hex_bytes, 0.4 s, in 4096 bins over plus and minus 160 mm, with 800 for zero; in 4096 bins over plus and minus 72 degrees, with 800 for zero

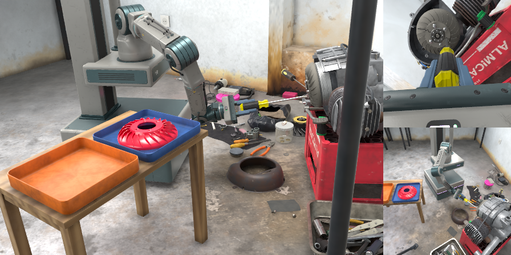R 213 621 1536, 98 -18 -12, 5 70 -71, 31. Base. Camera 952, -2 42 91, 100 6 0

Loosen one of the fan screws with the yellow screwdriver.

7FF7FE731800800800CF0800800800
